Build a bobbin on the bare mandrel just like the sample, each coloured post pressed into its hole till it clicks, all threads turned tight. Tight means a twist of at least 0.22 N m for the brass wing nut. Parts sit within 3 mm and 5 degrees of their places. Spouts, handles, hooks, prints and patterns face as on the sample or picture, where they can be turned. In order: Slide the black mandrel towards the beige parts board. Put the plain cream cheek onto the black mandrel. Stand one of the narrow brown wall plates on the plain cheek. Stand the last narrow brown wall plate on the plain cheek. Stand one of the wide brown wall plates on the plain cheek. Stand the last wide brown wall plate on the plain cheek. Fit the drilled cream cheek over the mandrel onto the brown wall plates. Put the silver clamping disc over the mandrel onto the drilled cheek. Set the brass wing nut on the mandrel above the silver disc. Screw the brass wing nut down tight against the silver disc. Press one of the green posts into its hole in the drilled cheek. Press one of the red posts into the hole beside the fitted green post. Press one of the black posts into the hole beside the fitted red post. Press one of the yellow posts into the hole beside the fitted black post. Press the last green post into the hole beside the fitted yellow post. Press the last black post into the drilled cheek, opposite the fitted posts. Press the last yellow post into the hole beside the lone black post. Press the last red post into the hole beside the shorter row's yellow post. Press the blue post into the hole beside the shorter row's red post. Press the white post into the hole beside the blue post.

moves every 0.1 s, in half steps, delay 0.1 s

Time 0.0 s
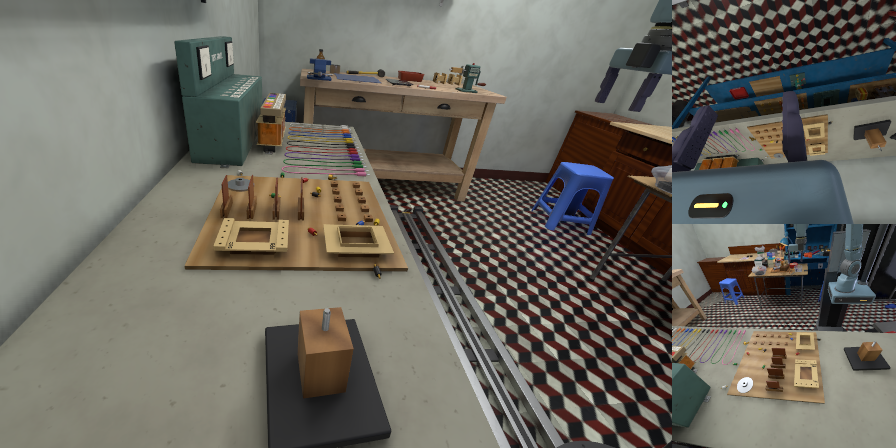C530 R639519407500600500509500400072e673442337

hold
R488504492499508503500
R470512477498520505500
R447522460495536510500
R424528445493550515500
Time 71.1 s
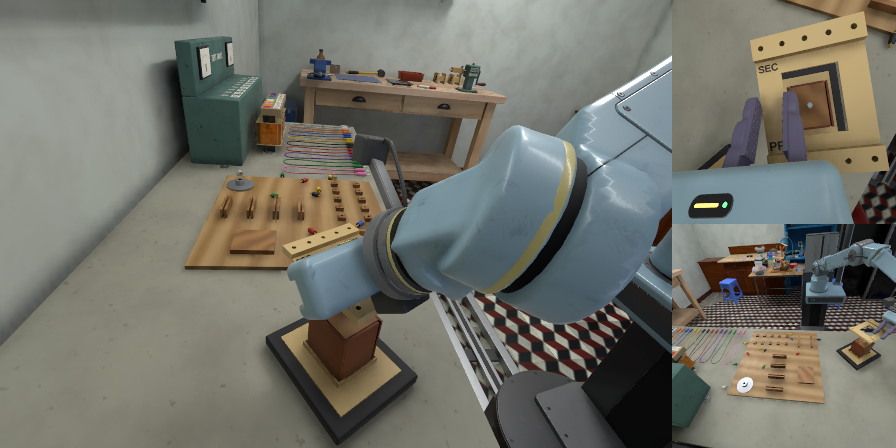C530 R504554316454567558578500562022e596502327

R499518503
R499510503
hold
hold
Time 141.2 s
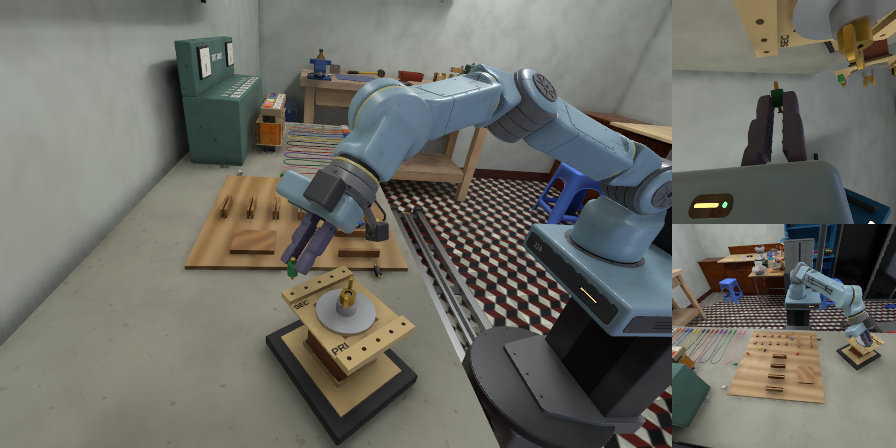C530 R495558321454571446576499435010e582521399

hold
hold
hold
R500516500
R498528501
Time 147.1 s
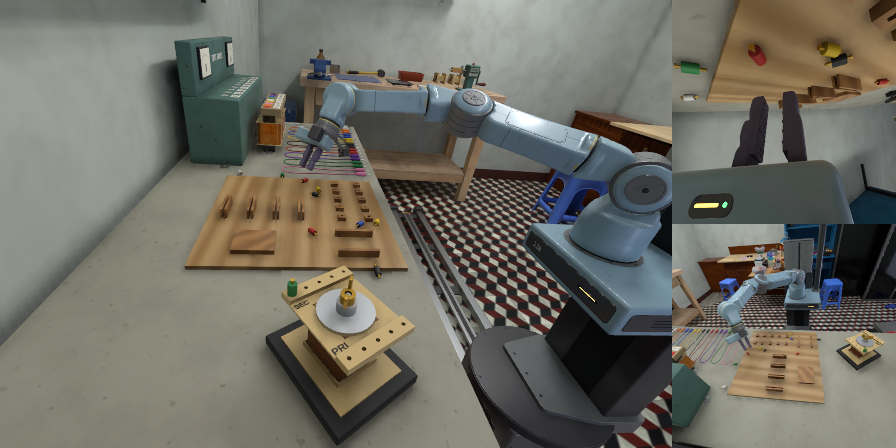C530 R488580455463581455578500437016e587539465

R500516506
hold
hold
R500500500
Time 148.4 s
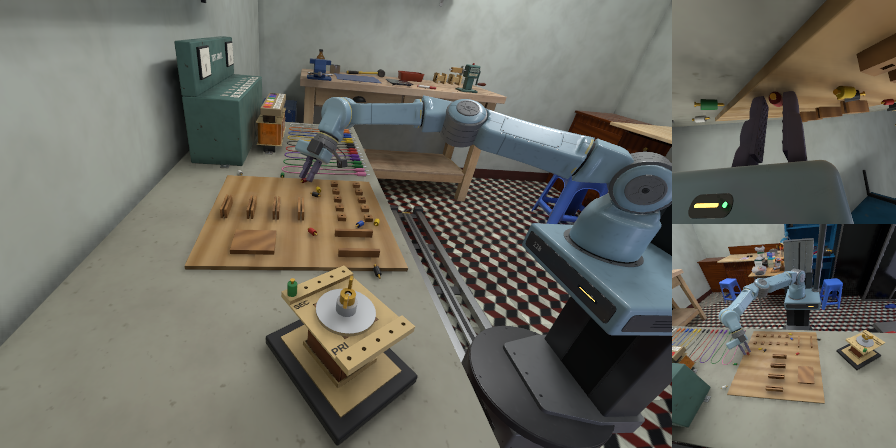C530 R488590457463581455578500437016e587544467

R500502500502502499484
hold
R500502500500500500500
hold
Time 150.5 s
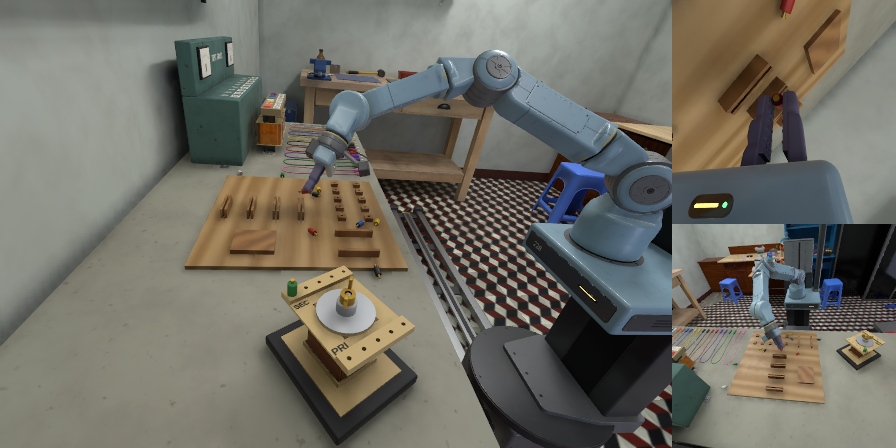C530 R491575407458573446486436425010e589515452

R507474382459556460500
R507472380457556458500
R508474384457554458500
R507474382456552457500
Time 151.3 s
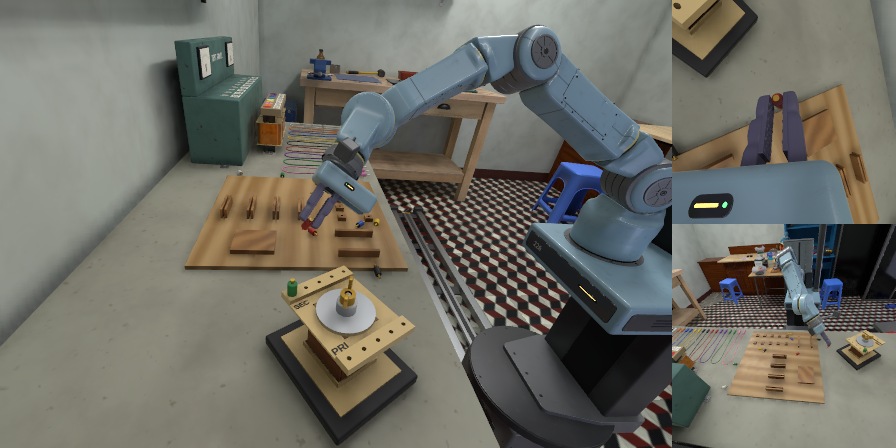C530 R495563354454563437414451514010e588504418

R506476391458544456500
R506482412466534466500
R505490438474526476500
R502508465484516487500e498512484
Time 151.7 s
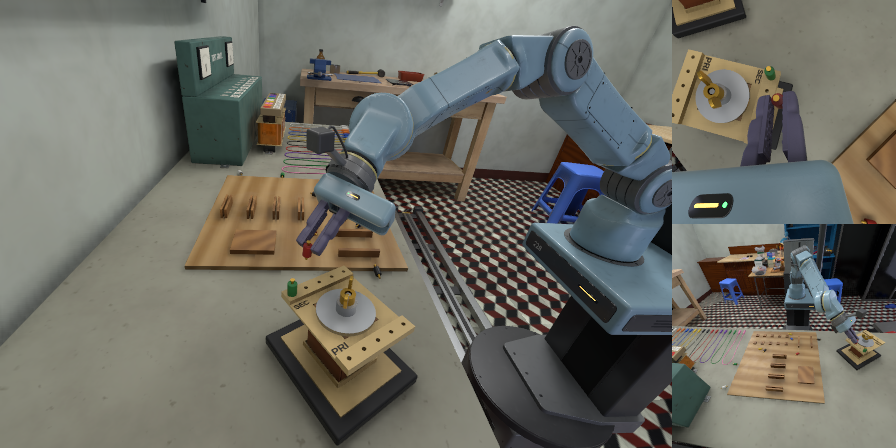C530 R496558331453558434415490551010e590504400

R501522485493506494500e493516498
R499520496e493512503
hold
hold
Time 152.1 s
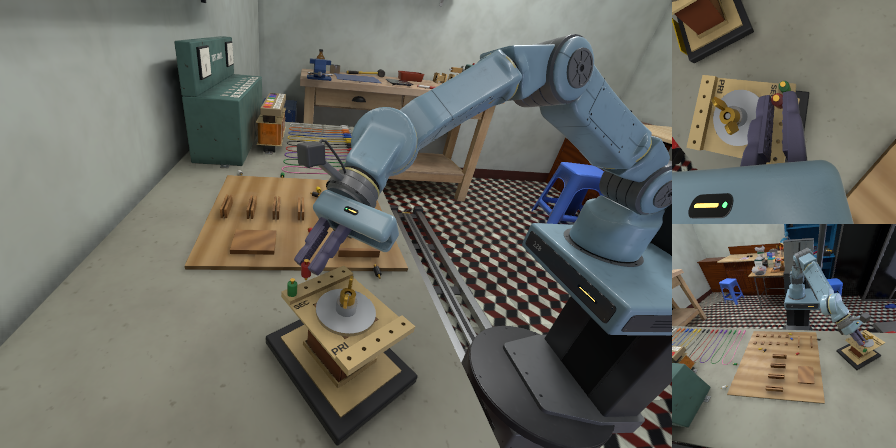C530 R496561326452557433419500558010e589507398

hold
R503510501
R503518501
R501520502
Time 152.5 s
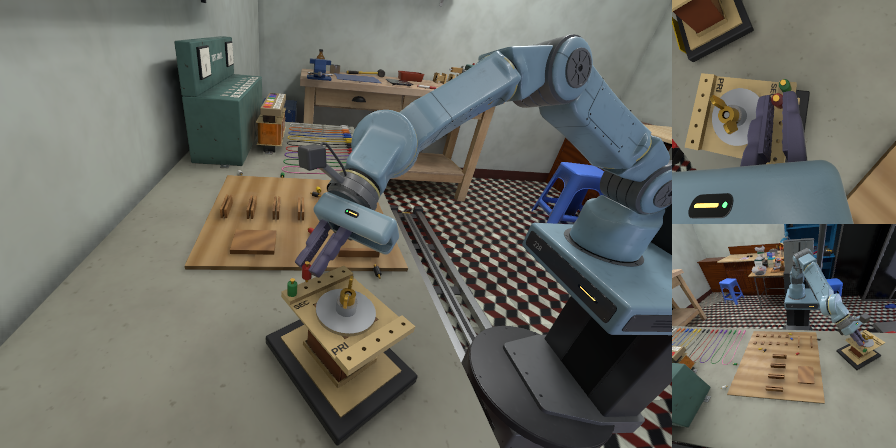C530 R497562326452557433418500558010e589507398

R500516500
R500508500
hold
hold
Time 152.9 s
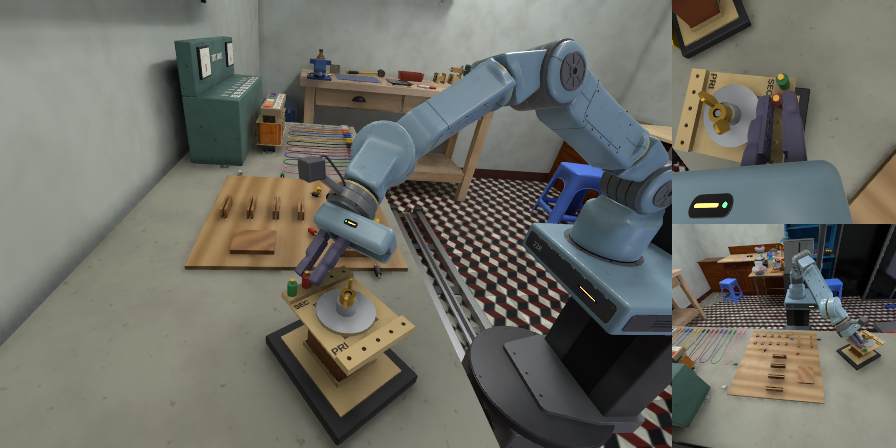C530 R497565326452557433418500558010e588509399

R500500500
R500504500
R500510500
R500512500
R500514500
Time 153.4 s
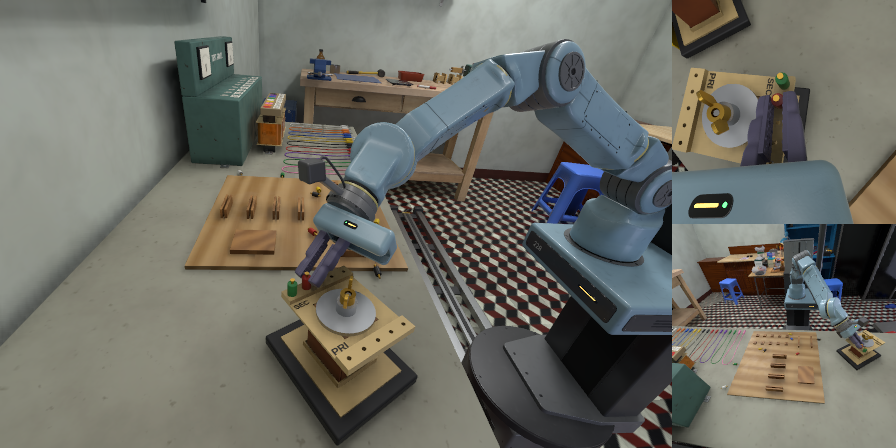C530 R497565326452556433418499558010e588509399

R500520500
R500524500
R500530500
R500534500
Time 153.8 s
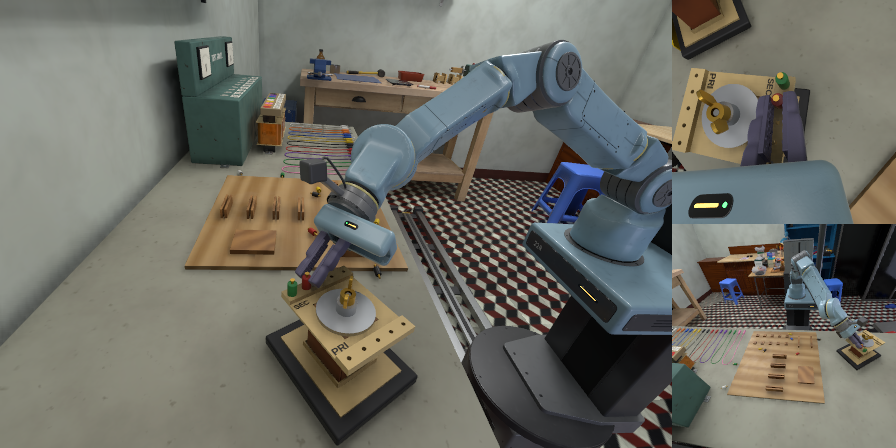C530 R497566326451555432419499558010e587510400

R500538500
R497502499500500500510
R497502499502500499506
R497502499502500499500
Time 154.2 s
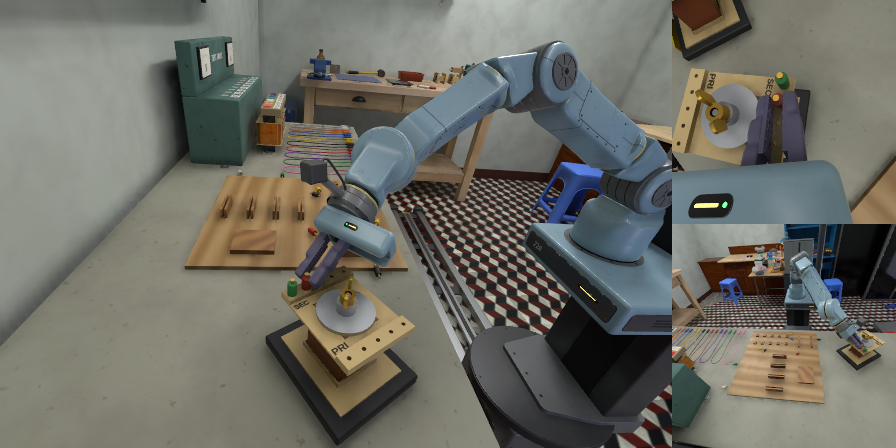C530 R496566326451554432419500558013e587510401

hold
hold
hold
R499480503
R498464507500502500500
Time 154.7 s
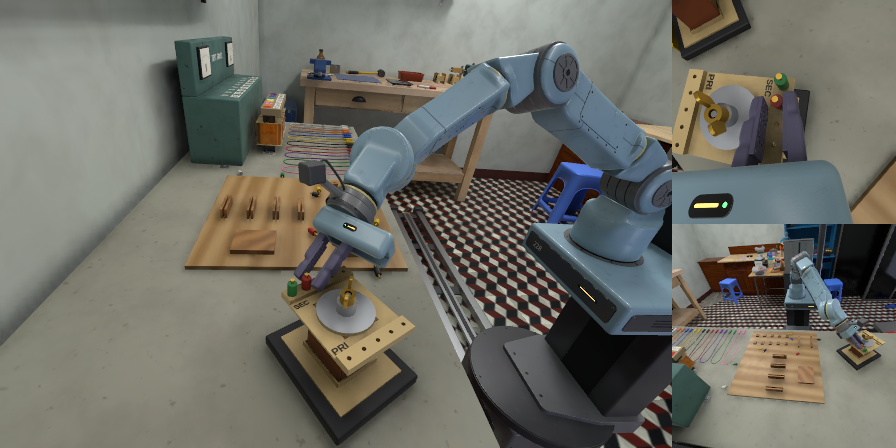C530 R496566326451554432419499558017e587510401

R498468524496510501500
R495486544494520502500
R495502568493528505500
R498512580491534505500
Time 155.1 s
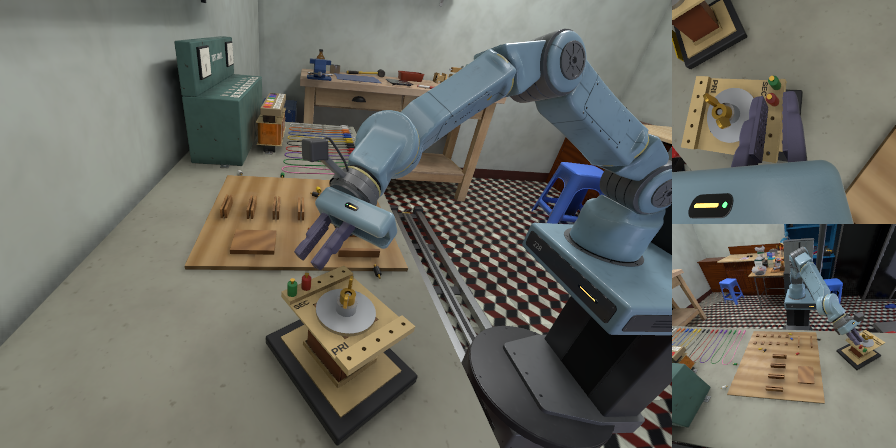C530 R495560332445553435423500564017e589505404

R496518593491540505500
R497518601491544505500e494516605
R499516611489548504509e502508585
R499518618488554502500
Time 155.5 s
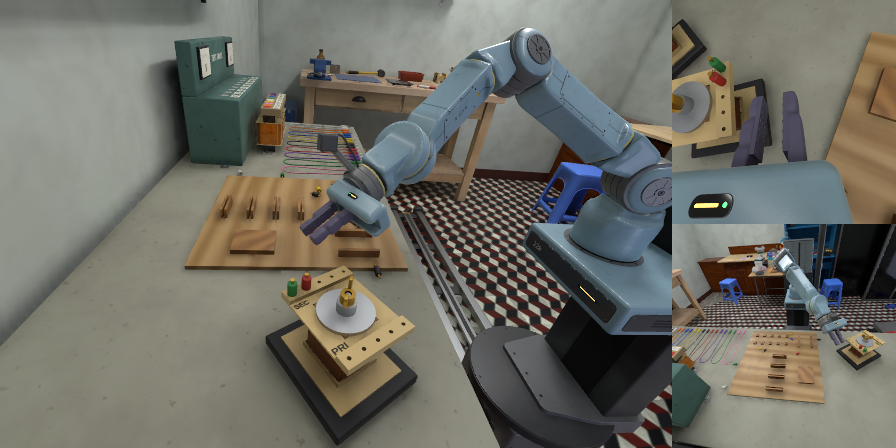C530 R495564352426546451445502584017e588506427

R497522625489558500500
R499524630492560496500
R500526632493560492500
R502526632493560488500
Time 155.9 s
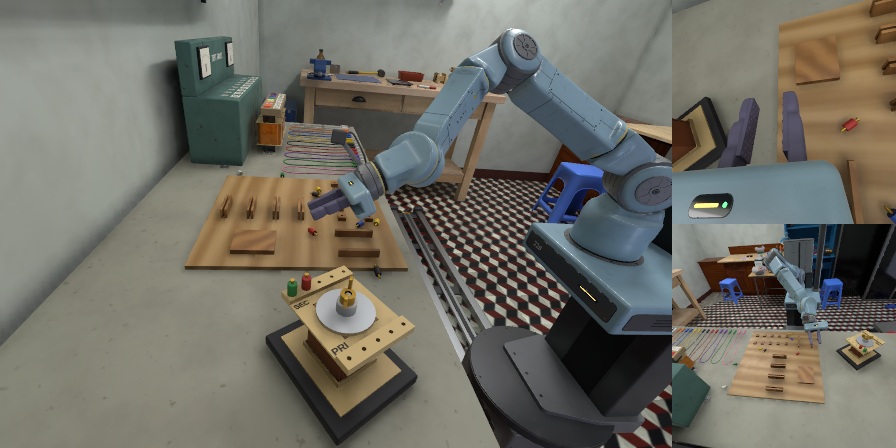C530 R495568379412544482485510598026e590506439

R504526633494562485500
R504526633497564480500e507488495
R506528632497562475500e500498496
R509528629498560473500e497506497
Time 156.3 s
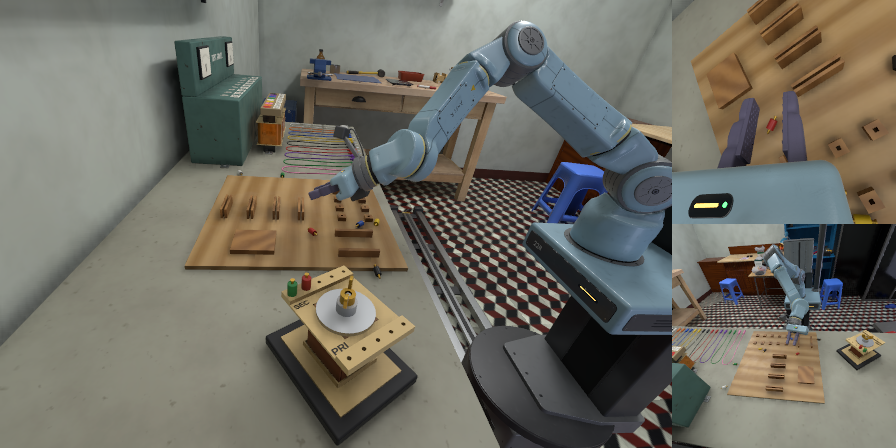C530 R496574408418554520532514594026e592502440

R511524622498560473500e490516497
R508520602499550475500e485522499
R506520579501538478500e485526501
R505522547501522487500
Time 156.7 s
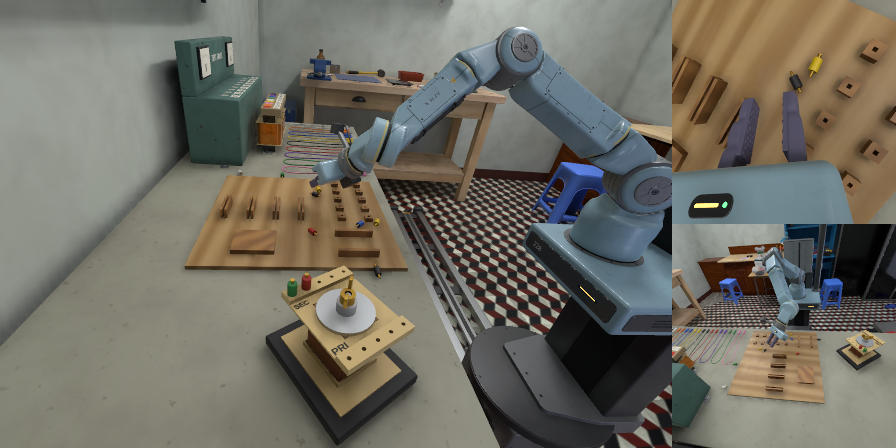C530 R498580434445568549570505572026e590505441

R501524521502510493500
R500512506
R500504500500502500500
hold
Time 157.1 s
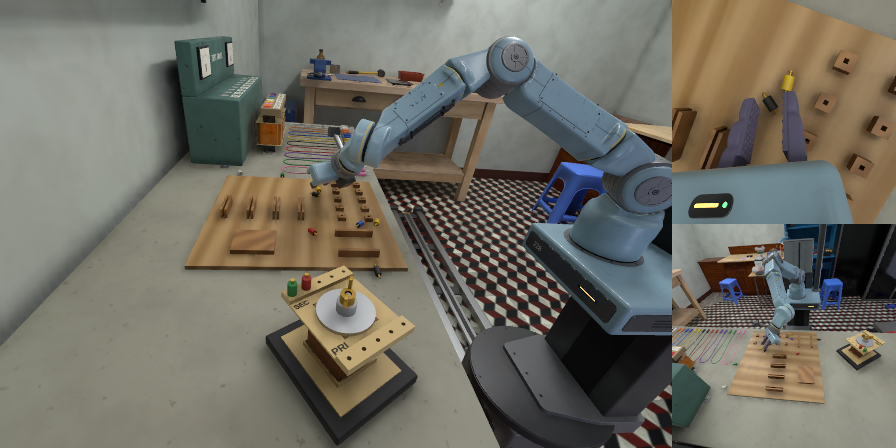C530 R499584440455571555577499564026e588509440

hold
R494508496500482500496
R491518493500468500500
R492522495498470501500
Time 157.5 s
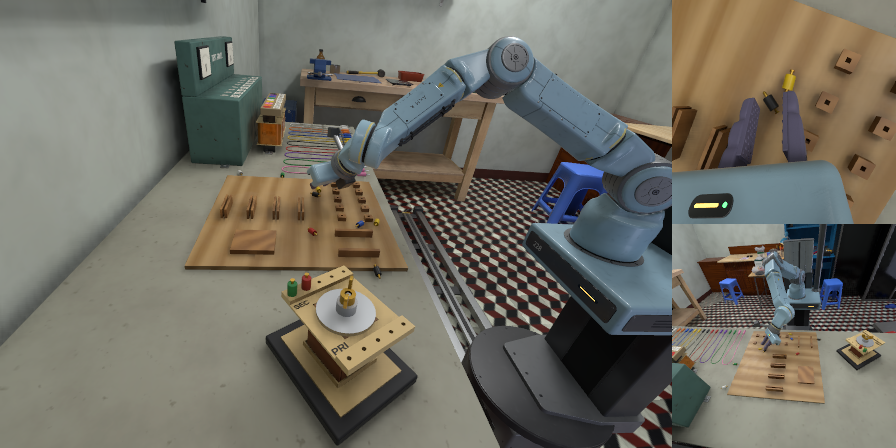C530 R498584440453571552574500567022e588509441

R493522494498478501500
R499520496
R499516498500496500500
R499510498
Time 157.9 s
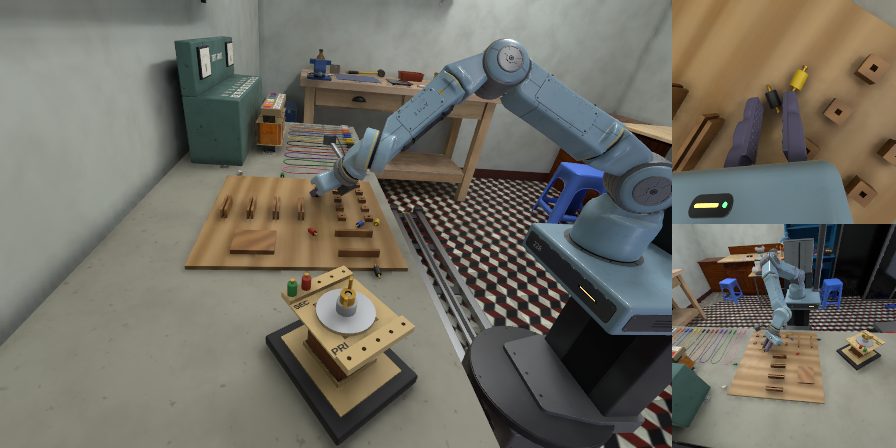C530 R497589439445571544562500578022e589511445

R500504500500500500478
hold
hold
hold
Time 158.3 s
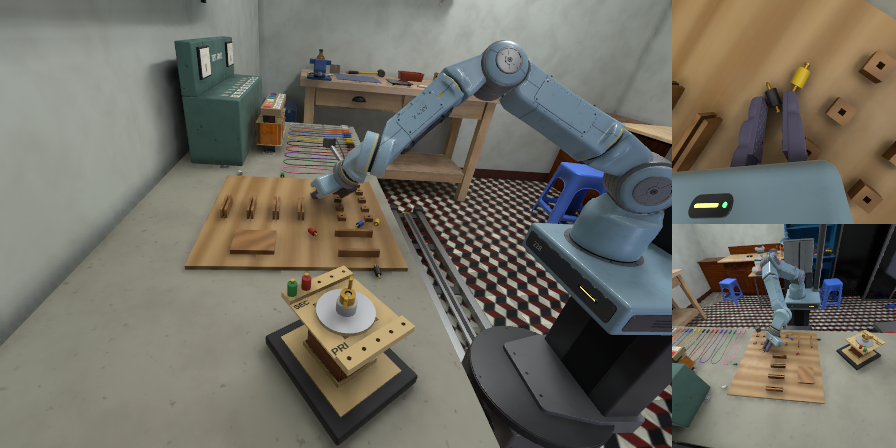C530 R497590438444571543561500579012e589511445

hold
hold
hold
hold
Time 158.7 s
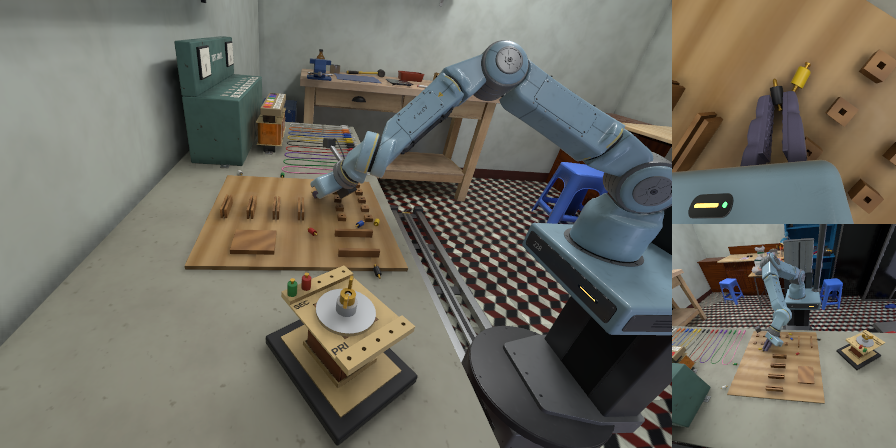C530 R497590438444571543561500579010e589511445

R500478500503500501500e506490504
R499452498508496504500
R498422484525482514500
R495406470543468524500e525446469
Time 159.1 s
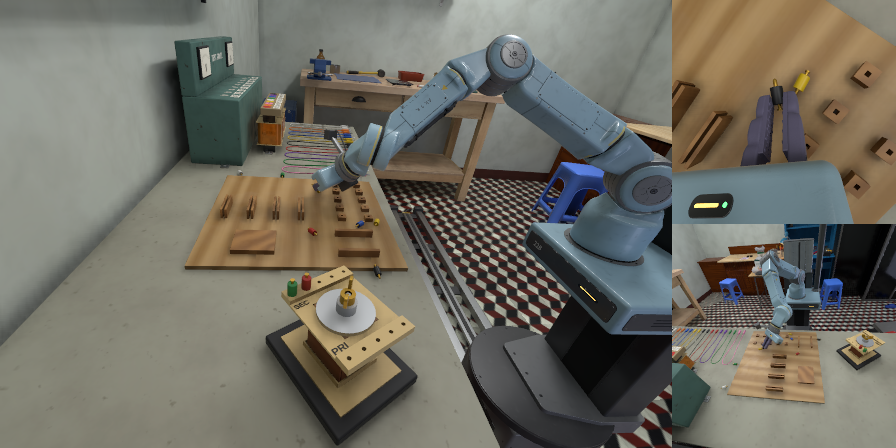C530 R497583438441567545559498581010e590508445

R494406455556462530500e520456467
R496420448564458534500e512470468
R496436437564456536500e502486470
R496444431564458536500e495500474
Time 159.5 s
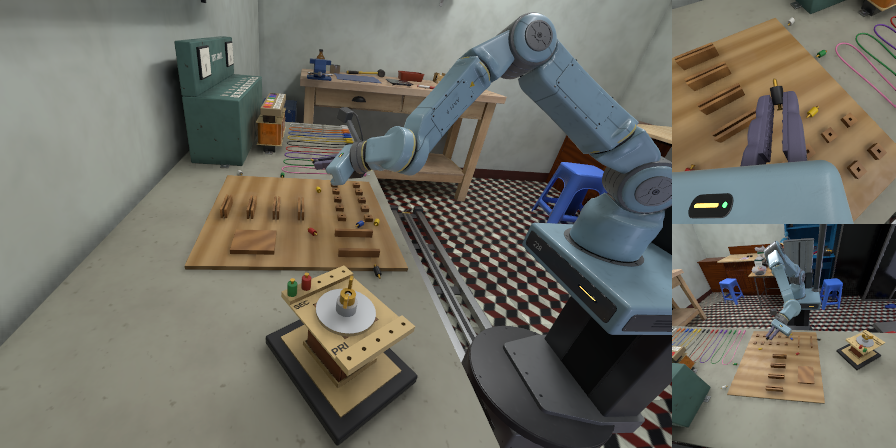C530 R496564428415530544536471589010e594499439

R497454424566458533500
R499462417566458535500
R500470413566458535500
R501478412566458533500
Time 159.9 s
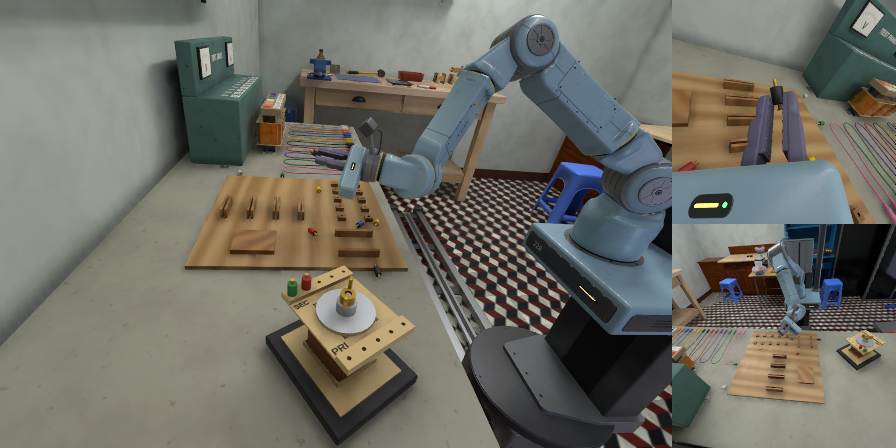C530 R496554410402489519521437575010e592500433

R505482409566458535500
R506486406566458533500
R507492404568460533500
R509496403568460533500
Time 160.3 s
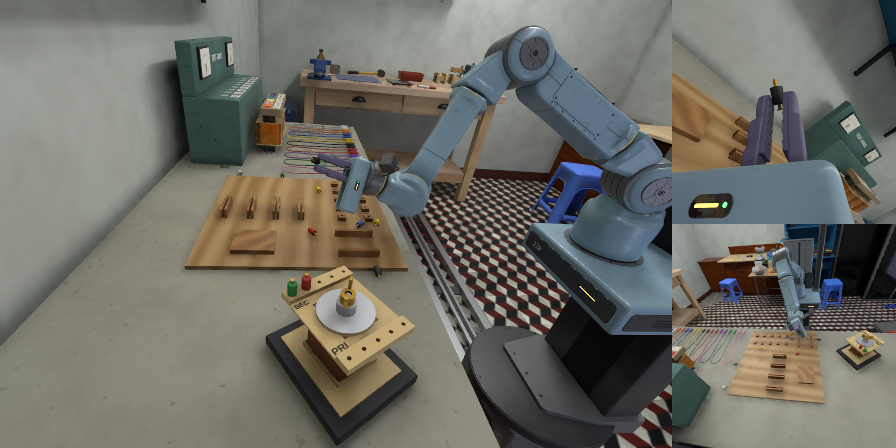C530 R497550390409465476522412542010e589504427

R508502405566460533500e492510445
R509504405568460534500e495508436
R509506405570462534500e500506436
R511508409569462532500e502506435
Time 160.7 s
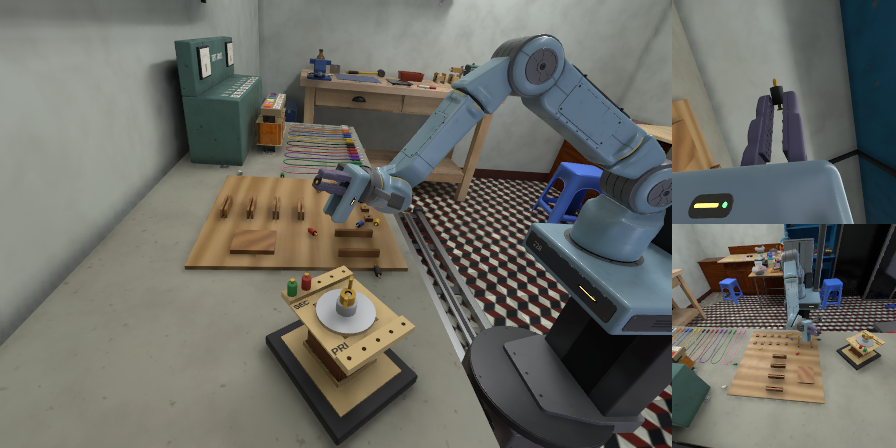C530 R499550368432468433540408503010e587506415

R511512415568464533500e503506435
R510512417568464533500e507506433
R509512422568464533500e509508433
R509512426570466534500
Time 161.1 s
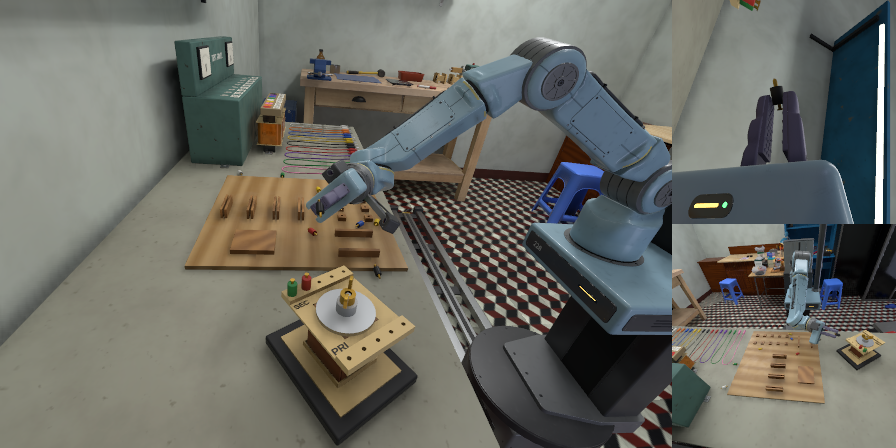C530 R501553350460497408564428474010e588508401

R509514433570468534500
R508512442569468532500
R506510447572468533500
R504510454568472534500
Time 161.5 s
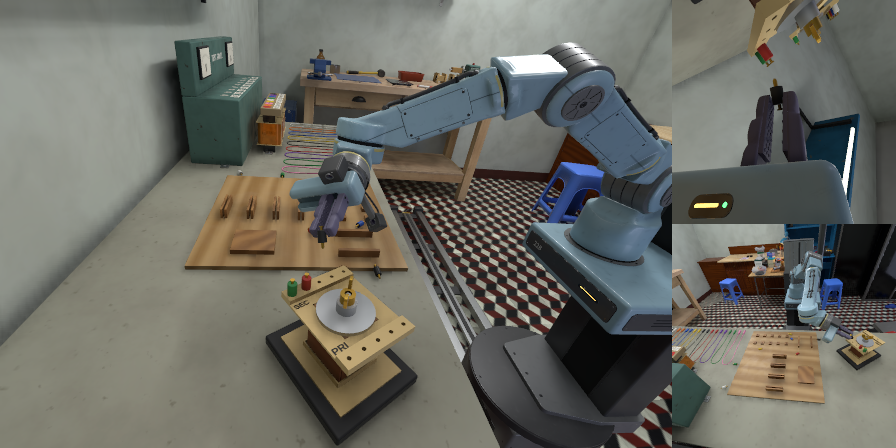C530 R503556336479539410587465465010e590510387

R502508465561476531500
R500510477547482523500
R500520487528490513500
R500526496511496507500
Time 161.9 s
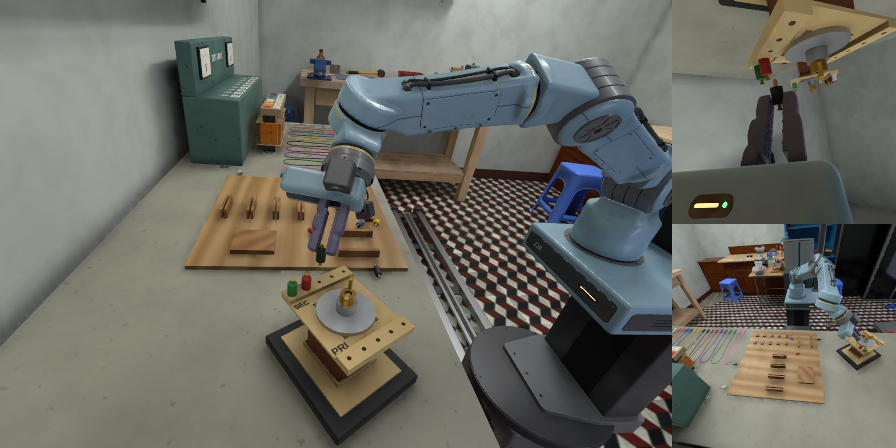C530 R503558329481569430596498472010e593515376

R500518500503498501500
hold
hold
R503510501499500498500
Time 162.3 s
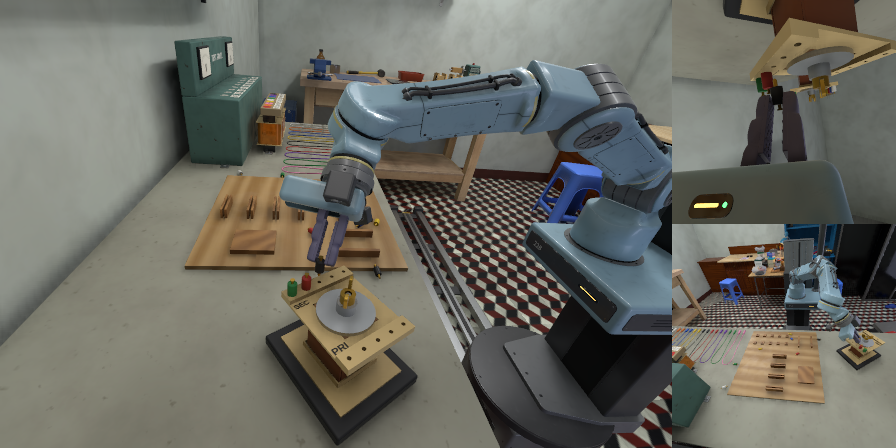C530 R503561328481571432596500474010e593516375

R503520501498500494500
R500520500
R498514501
hold
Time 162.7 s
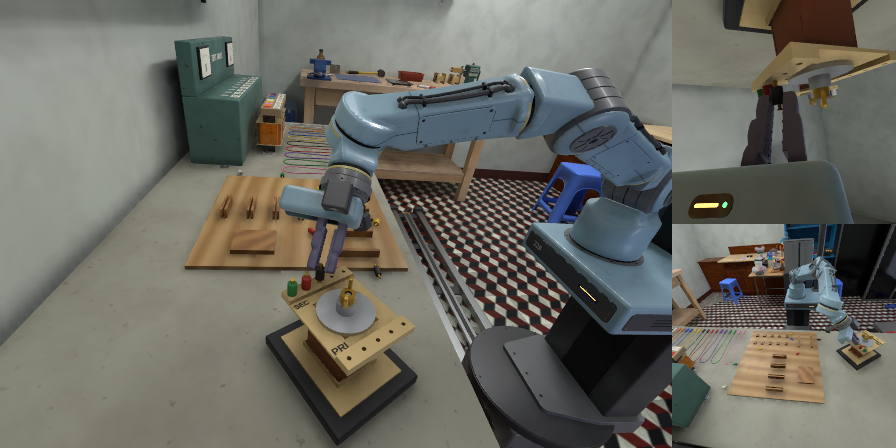C530 R503565329483570431596497474010e592518375

hold
hold
R500502500
R500506500
R500510500
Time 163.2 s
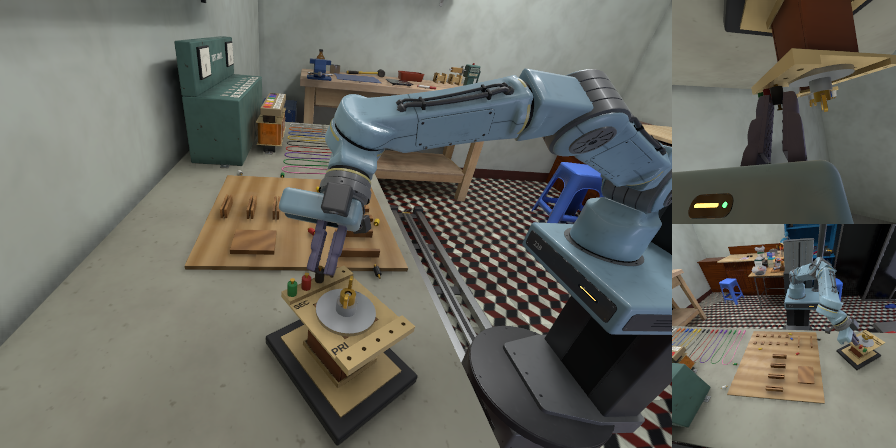C530 R503565329483570431596497474010e592518375

R502512499
R502516499
R502522499
R500526500501500497500
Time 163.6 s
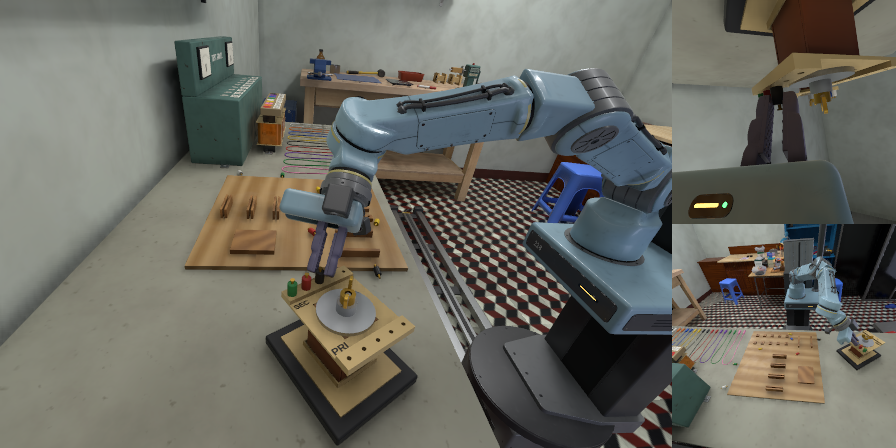C530 R503566329482569430596498473010e592518374

R500530500
R500534500
R500540500e498522488
R497504499501500497500e501502502
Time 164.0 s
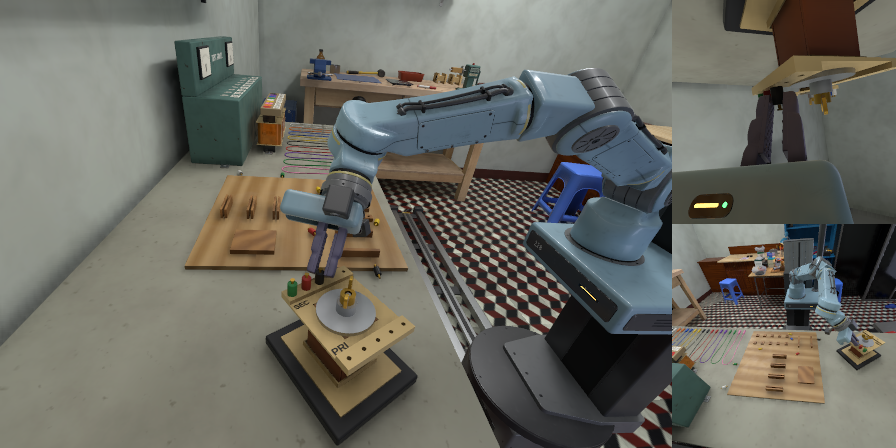C530 R503566329481568429596499473010e592518374

R500504500505500496500
hold
hold
hold
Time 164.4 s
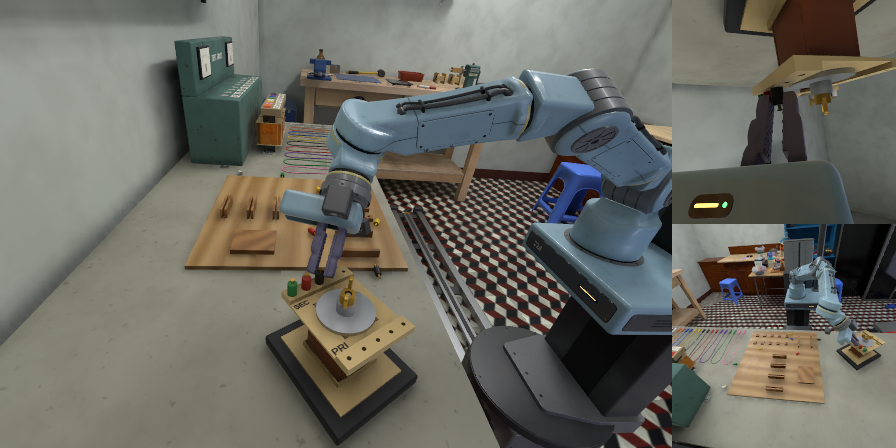C530 R503566329482569430596498473010e592518375

hold
R500504500501500497510
R500504500503500497506
hold
hold
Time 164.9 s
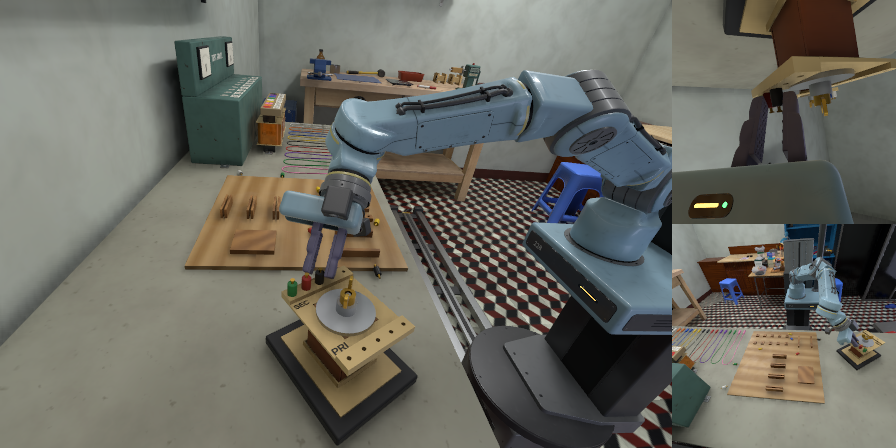C530 R503566328483570431596497474017e592519375

hold
hold
R501482502
R502466506
R502466523
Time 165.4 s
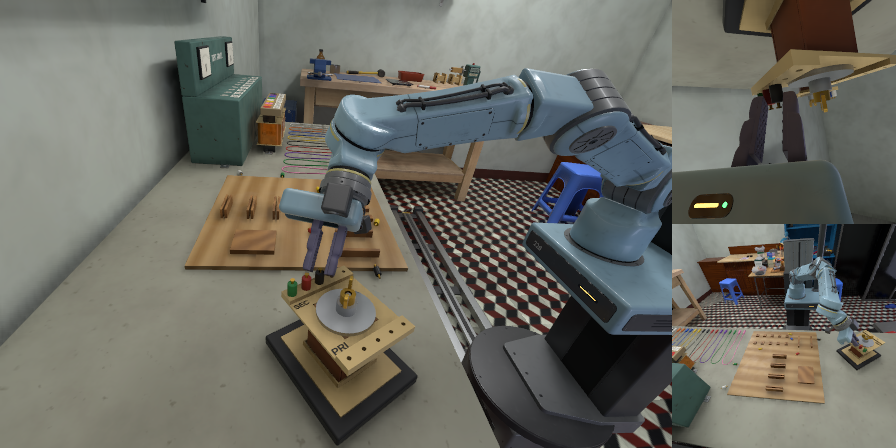C530 R503564329483570431596497474017e592518375

R500484540
R498502569503498501500
R498514592504498500509
R495520606506498498500
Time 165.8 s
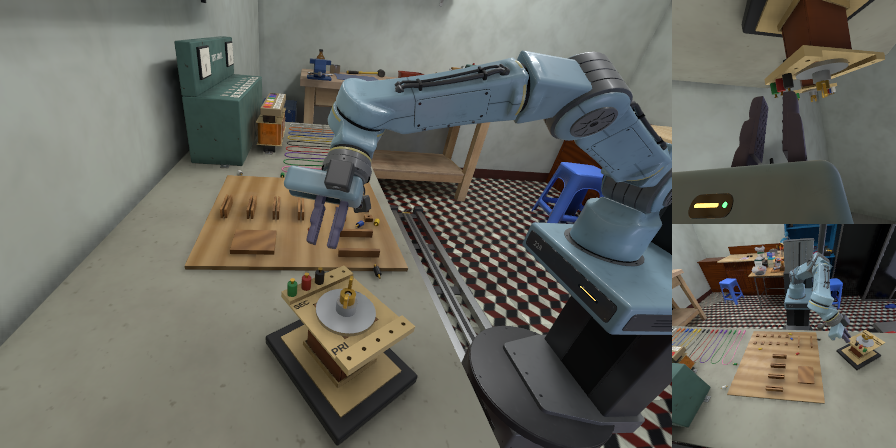C530 R503562341483571432597498474017e592513379

R496524615506496498500
R494524617506496500500
R494522617506498500500
R494522617506498500500
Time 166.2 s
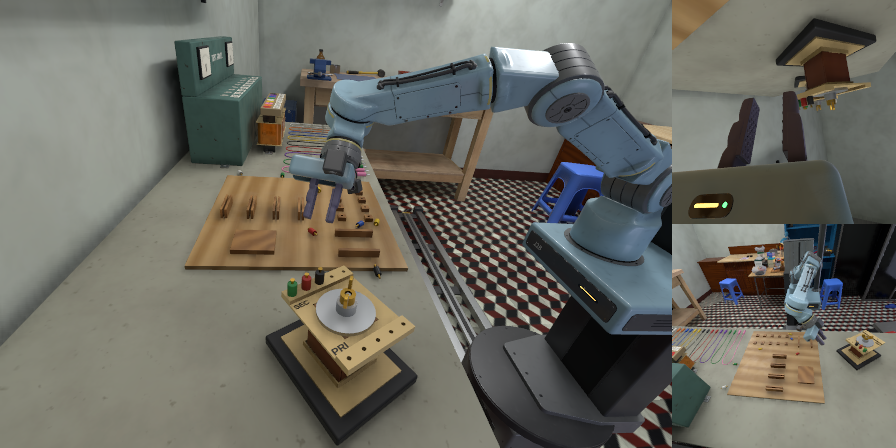C530 R502567366485574435597498476026e589511389

R496524617504496499500e482512554
R496524617504496499500
R494524617506498500500
R496522617506498500500
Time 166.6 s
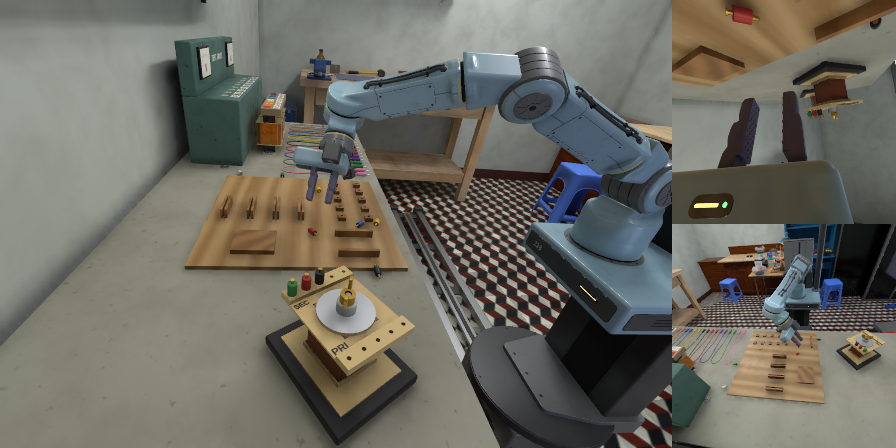C530 R501572392487576437598499478026e585513401

R496522617506496500500
R494524615
R494524617504498499500
R496522615506498498500
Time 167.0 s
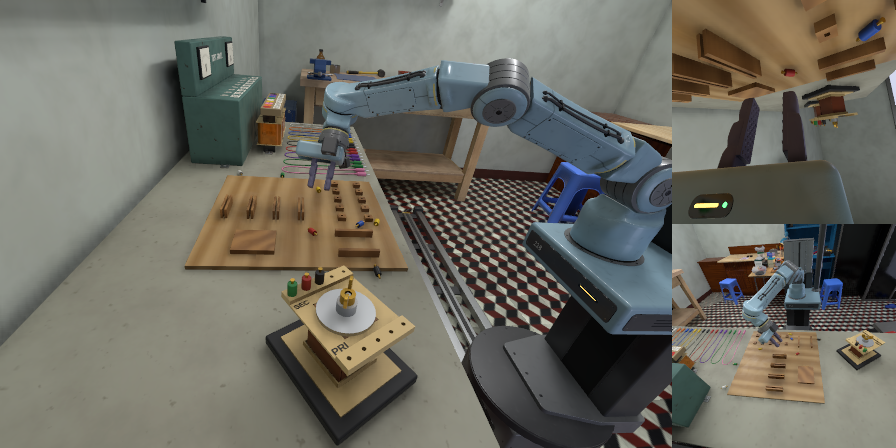C530 R500577418488579440598499480026e581519417

R495522608506496500500
R497520595504498500500
R497516572
R498518541502500499500
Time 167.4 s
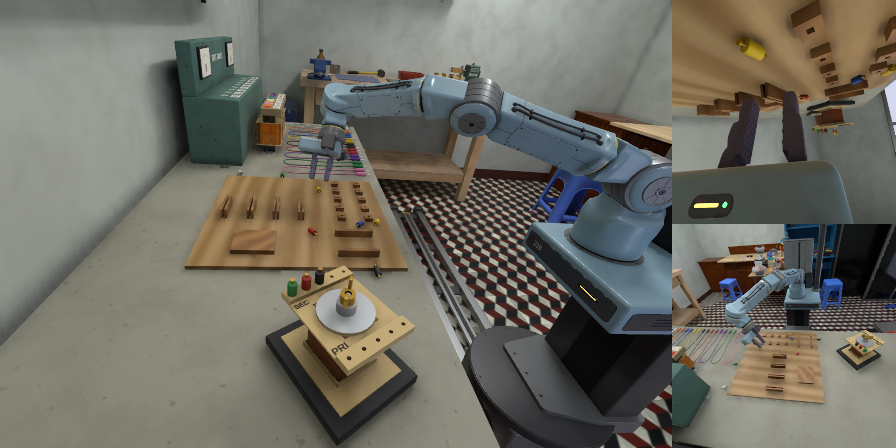C530 R500581440490581442598500482026e579529435

R498524518
R499516503
hold
R500498500
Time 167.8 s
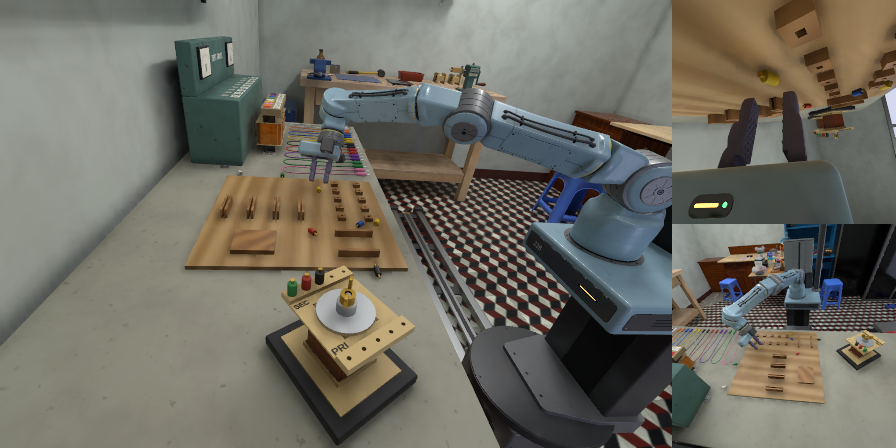C530 R499585444490581443598499482026e579535441

hold
R500504500
R500514500
R500526500501500502500
